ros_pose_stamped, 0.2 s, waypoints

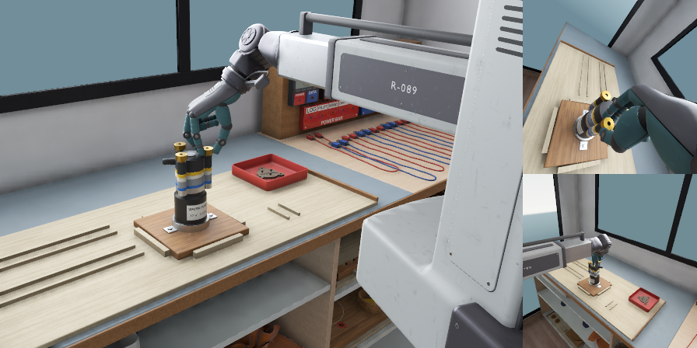R 617 287 199, -1 -2 -100, 13 99 -2, 16, tips 15 32 121, 23 62 122, 6 64 122, -8 29 70, -16 30 61. Base. Camera -399 533 572, 87 -31 -38, -32 -95 3
pose: {position: {x: 0.6168, y: 0.2875, z: 0.1985}, orientation: {x: -0.063, y: -0.998, z: 0.008, w: 0.006}}
gripper: {position: 0.0159}
thumb: {thumb_x: 0.0148, thumb_y: 0.0323, thumb_z: 0.1215}
index: {index_x: 0.0233, index_y: 0.0622, index_z: 0.1223}
middle: {middle_x: 0.0056, middle_y: 0.0644, middle_z: 0.1221}
ring: {ring_x: -0.0079, ring_y: 0.0291, ring_z: 0.0700}
little: {little_x: -0.0163, little_y: 0.0301, little_z: 0.0607}
base: {forward: 0.0000, left: 0.0000, turn_left: 0.000}

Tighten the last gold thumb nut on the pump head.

pose: {position: {x: 0.6167, y: 0.2890, z: 0.1985}, orientation: {x: -0.319, y: -0.948, z: 0.008, w: 0.001}}
gripper: {position: 0.0010}
thumb: {thumb_x: 0.0178, thumb_y: 0.0514, thumb_z: 0.1144}
index: {index_x: 0.0218, index_y: 0.0547, index_z: 0.1203}
middle: {middle_x: 0.0054, middle_y: 0.0553, middle_z: 0.1185}
ring: {ring_x: -0.0079, ring_y: 0.0281, ring_z: 0.0660}
little: {little_x: -0.0164, little_y: 0.0300, little_z: 0.0591}
base: {forward: 0.0000, left: -0.0002, turn_left: 0.000}
